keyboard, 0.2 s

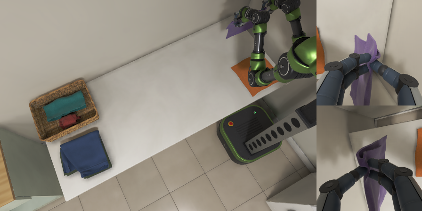R 669 1210 1145, -15 93 34, 36 37 -85, 0, tips 0 -11 145, 12 5 146, -12 4 146. L 475 1210 1054, -17 93 33, -42 -37 83, 0, tips 0 9 144, 12 -5 144, -12 -6 145. Base. Camera 1560, -3 93 36, 100 3 0

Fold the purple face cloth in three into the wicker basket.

R> r1
